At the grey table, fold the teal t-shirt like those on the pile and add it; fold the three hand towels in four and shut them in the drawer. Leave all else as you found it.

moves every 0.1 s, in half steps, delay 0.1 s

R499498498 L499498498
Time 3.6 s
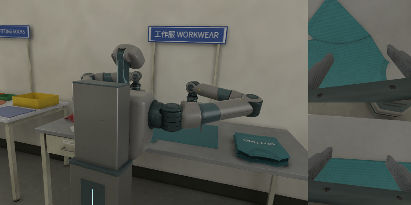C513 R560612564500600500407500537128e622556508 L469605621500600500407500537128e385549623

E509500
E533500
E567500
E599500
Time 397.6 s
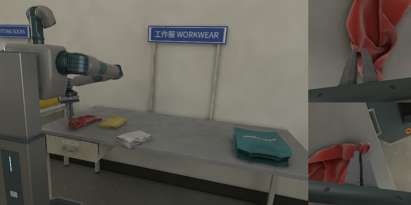C513 R350623623500600500425500434004e429534643 L340627658521598500598479504004e249533678

hold
hold
hold
L500498500502500499490
hold
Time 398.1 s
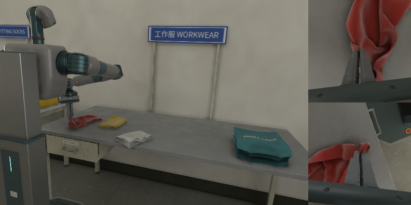C513 R350623623500600500425500434004e429534643 L340627658520598501598480504004e249533678

hold
hold
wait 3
R503492497500504500500 L499492496498498501500
R506486498500510500500 L495484497498496501500
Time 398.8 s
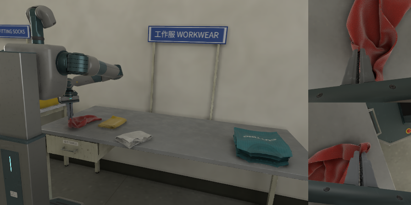C513 R350623623500600500425500434004e429534643 L340627658521598501598479504004e249533678

R508478498500514500500 L493476498498494501500
R507474496500516500500 L491472498499494502500
R507470496500520500500 L489468499499492502500
R509468495500522500500 L487466498499490502500
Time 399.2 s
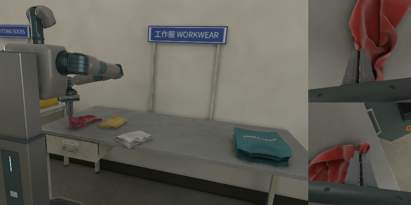C513 R351620623500600500420500440004e430532643 L338623658520598501598480508004e247530678

R511464497500524500500 L485462498499488502500
R511460497500526500500 L485458498497486505500
R511456497500530500500 L485454498497486505500
R513456496500532500500 L483452499497484505500
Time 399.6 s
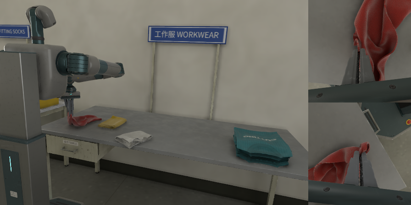C513 R353614623500600500412500452004e433528643 L336617658518598501597482515004e245526678

R513452496498534501500 L482450497497484505500
R513450496500534500500 L482448495497484505500
R513446496500536500500 L482444495497482505500
R515446495500538500500 L480442496495482506500
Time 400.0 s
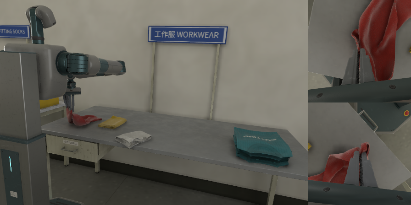C513 R355606623500600500404500470004e436524642 L333609658516599501596484524004e242520677

R516444497498540501500 L479440494495480506500
R515442495498542501500 L481438493495480506500
R515440495496542499500 L481436491496480507500e493452496
R517438495496542499500 L481434491496480507500e496450495
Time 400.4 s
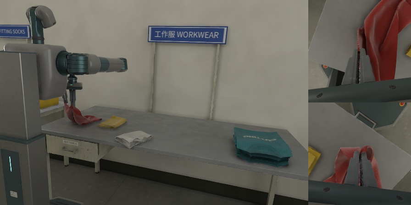C513 R357596622500600499400500494004e439518640 L329599657513599500593488535004e240513676

R517438495496544499500 L480432489496478507500e494448493
R517436495496544499500 L480432489496476507500
R517434495495546497500 L479430487496476507500
R517434495495546497500e520444483 L479430487497478509500
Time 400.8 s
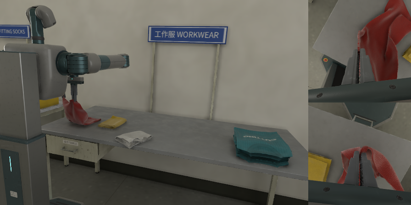C513 R360585622500600497402500519004e443510638 L325587656509600500588492547004e238504675

R515434495496546499500 L481428485497478509500
R515434495498546499500 L481428485497476509500
R515434495496548499500 L481428485496476507500
R515434495496548499500 L480430483494476508500
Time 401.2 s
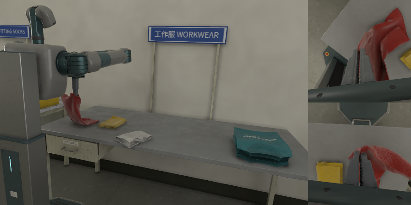C513 R362574622499600494411502545004e447500635 L322575654505600499581497559004e237496673

R515434495496548499500 L480430483494476508500
R513434494496546499500 L482430482494476508500
R513434494495546497500 L483430480496476507500e497452484
R510434493495546497500 L485432479496478507500e499450484
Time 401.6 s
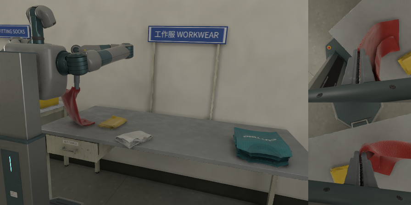C513 R365563621498600492427504568004e451492631 L318563652501600496572502569004e235488670

R510436493495546497500 L485434479494478508500
R510436491493544496500 L485436479492480509500
R510438493493544496500e510446470 L487438479492480507500
R510440493492544494500e508450472 L487438479493480506500
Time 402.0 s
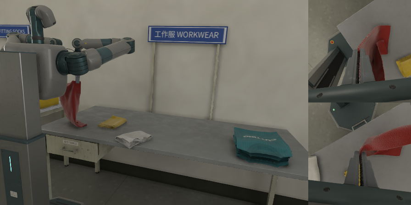C513 R367552620497599489447508585004e453482626 L316552649497600493563507578004e234481667

R508442491492542494500e508452472 L487440477493480506500
R507442489492542494500 L486440475493480506500
R506444492493540496500 L489444476492482507500
R506446492493540496500 L489446476493482506500
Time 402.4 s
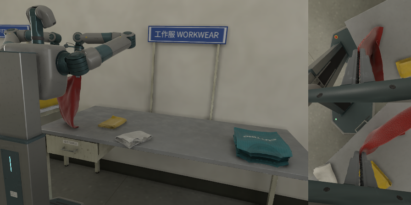C513 R368542620497599485470513595004e454474622 L313542645496599489553512584004e233475664

R507448494493538496500 L489448478493482504500
R507450494493536496500 L489450478493484504500e492474481
R506452492493534496500 L489452478493484504500
R503454491494532495500 L492454480493484506500
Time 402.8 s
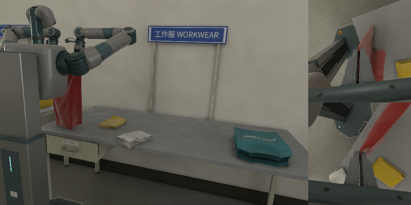C513 R369534619496598482492518598004e455468617 L311534642494599484544517588004e231471660

R504458493494530495500 L492458480495486506500
R504460493494528495500 L492460481495486504500
R505464494495528497500 L494464481495488504500
R502466493495526497500 L495466483495488504500
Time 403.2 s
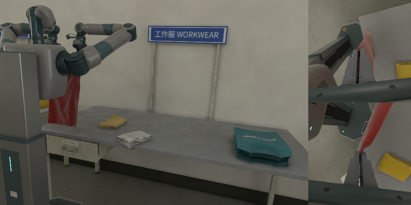C513 R369527618495598479510521597004e455464614 L310527639494598481536520591004e230468658

R502470493495522497500 L495470483495490504500
R502472493495520497500e499478484 L495472485497490503500
R501476496497518497500e500480485 L496476487497492503500
R501480496498516499500 L497480489497492503500
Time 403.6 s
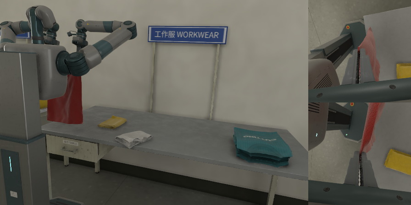C513 R370522617493597477523524594004e456460611 L309522637493597478530523592004e230466656

R501486496 L499488490
hold
L501496496
hold
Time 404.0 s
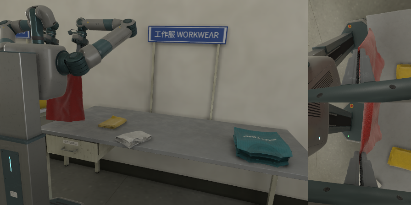C513 R370520617493597477528524593004e456459610 L309520635493597476528525593004e230465656

hold
hold
hold
hold
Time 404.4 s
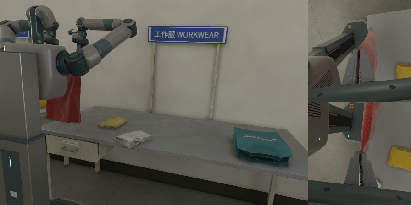C513 R370520617493597477528524593004e456459610 L309520635493597476528525593004e230465656

hold
L499500496
hold
hold
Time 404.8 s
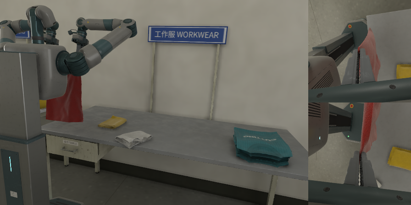C513 R370520617493597477528524593004e456459610 L308520635493597476528525593004e230465656

hold
L501498498
hold
hold
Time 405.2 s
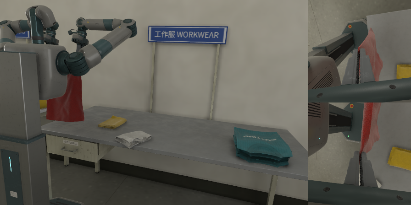C513 R370520617493597477528524593004e456459610 L308520635493597476528525593004e230465656

hold
hold
hold
hold
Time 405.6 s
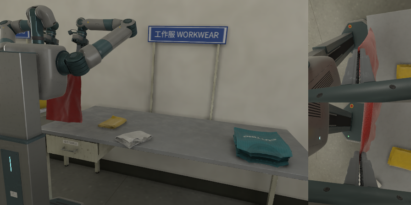C513 R370520617493597477528524593004e456459610 L308520635493597476528525593004e230465656

hold
hold
hold
hold
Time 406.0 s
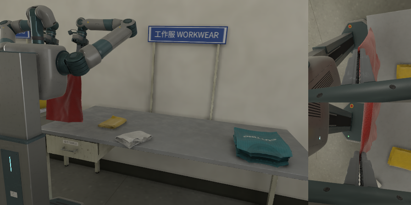C513 R370520617493597477528524593004e456459610 L308520635493597476528525593004e230465656

hold
hold
hold
hold
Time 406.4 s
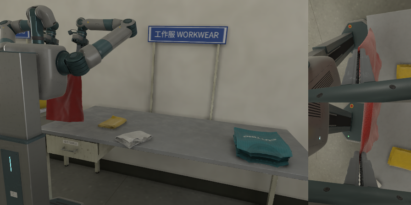C513 R370520617493597477528524593004e456459610 L308520635493597476528525593004e230465656

hold
hold
hold
hold
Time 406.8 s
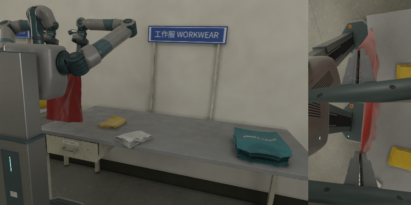C513 R370520617493597477528524593004e456459610 L308520635493597476528525593004e230465656

hold
hold
hold
hold
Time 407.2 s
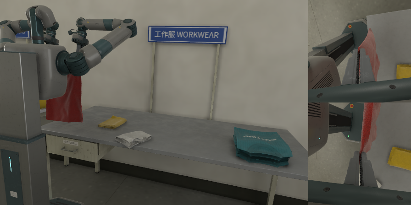C513 R370520617493597477528524593004e456459610 L308520635493597476528525593004e230465656

hold
hold
hold
hold
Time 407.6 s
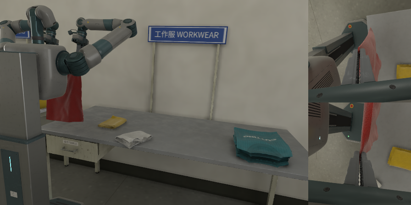C513 R370520617493597477528524593004e456459610 L308520635493597476528525593004e230465656

hold
hold
hold
hold
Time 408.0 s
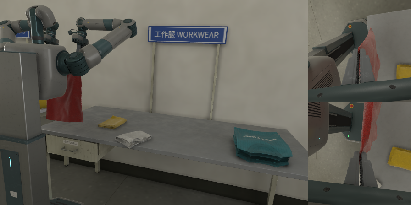C513 R370520617493597477528524593004e456459610 L308520635493597476528525593004e230465656

hold
hold
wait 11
R501508498 L501508498
R501518498 L501518498
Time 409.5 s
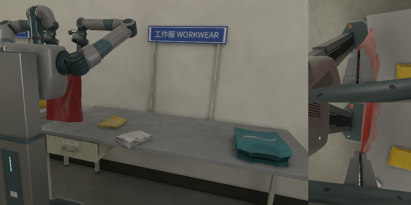C513 R370520617493597477528524593004e456459610 L308520635493597476528525593004e230465656

R501530498 L502530499
R502536499 L502534501e498514509
R503540503 L501538504e498514509
R504540507 L502540506
